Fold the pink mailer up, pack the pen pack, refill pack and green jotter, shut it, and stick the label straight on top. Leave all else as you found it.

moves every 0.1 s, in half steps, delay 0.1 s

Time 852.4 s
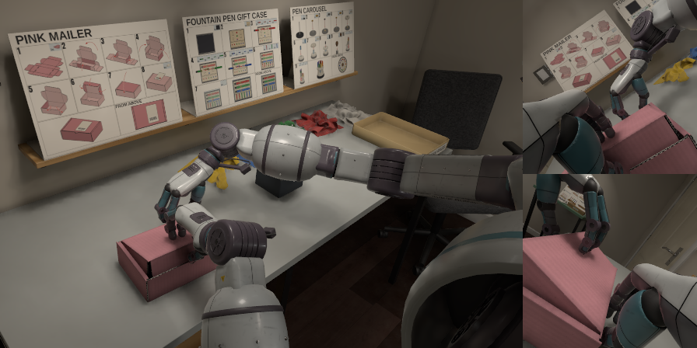C532 R462677470481597483428474436016t521540653i530576655m506576654e596628470 L475665432474592529560539430041t522472653i530412655m506409655e524683300

L504508501474500476500t499504501i500499500
Ri499499500 L497510504472500476500t499505501
L496512507472500476500e449470549
L497514505474500476500m500503500e437464538
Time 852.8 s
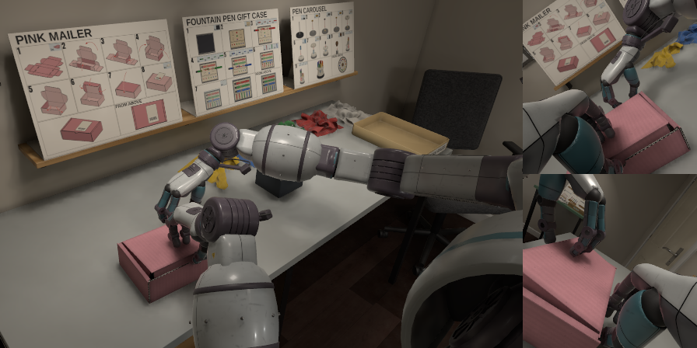C532 R462677470481597483428474436016t521540653i530577655m506576654e596628470 L478667431492599509565512425040t522472653i530412655m506410654e515678313

L495512503478500479500e453472537
L498508502486500487500m500500501e483486525
Lm500499500
hold
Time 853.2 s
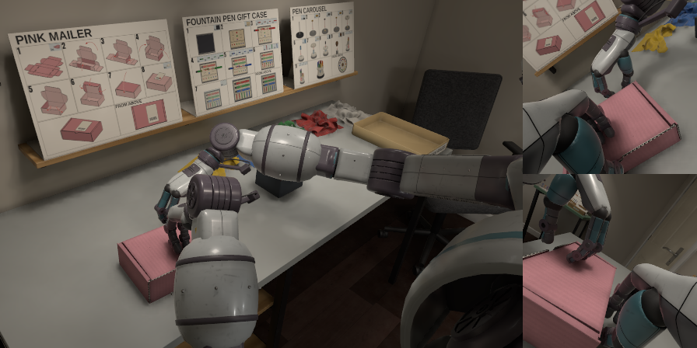C532 R462677470481597483428474436016t521540653i529576655m506576654e596628470 L477668431503600496566495425040t521472654i530411655m506412655e509674318

Li500501500
R503486505t500498500i500502500m500503500 L498494502t500497500i500503500m500503500
R514442519t500494500i500506500m500506500 L495464503500506500500t500494500i500506500m500505500
R530402533500504500500t500491500i500509500m500509500 L489440506500514500500i500505500m500505500
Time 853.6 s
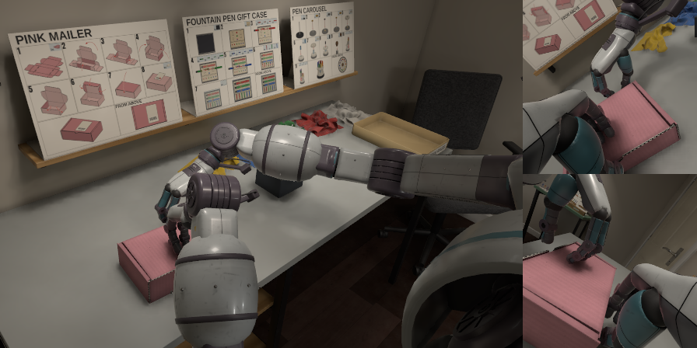C532 R462675470481597483428474436018t521539653i529577655m506577654e598626471 L477667431504600496565495424038t522471654i530412655m506413655e508674319

R545388538500510502500t500489500i500511500m500510500e559456543 L479450512502524500500t500495500i500506500m500505500
R561406539499518504500t500489500i500511500m500511500e587468545 L472476515502532500500t500497499i500502499m500501499
R584434546498532508500t500489500i500511500m500511500e631490537 L468490518502536500500t499500500i500501500m500501500
R604462548497546514500t500489500i500511500m500511500e670504527 L466496517504536499500t500498500i500502500m500501500
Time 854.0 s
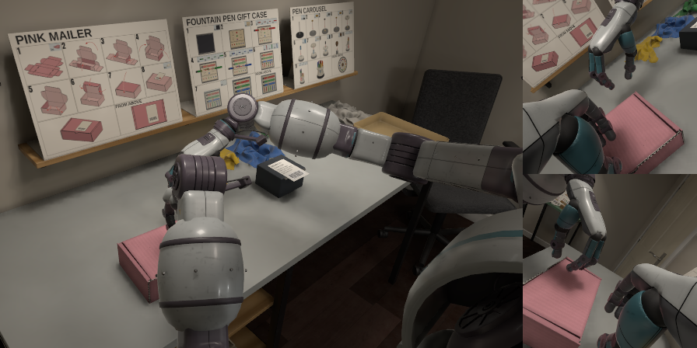C532 R471655478478596485423473442041t521528653i529589655m506588654e609620478 L473659433503600496552496415027t522465653i530418655m506418654e502669321

R617476549496556518500t501489500i500511500m500511500e689500515 L467494520504536499500t500493498i500506499m500503499
R621486548496558518500t501489500i500511500m500511500 L468496516504536501500t500501500i500501500m500501500
R619490545496558518500t500490500i500509500m500509500 L466494515504536501500t500502500
R612492542498556518500 L466498515504534499500
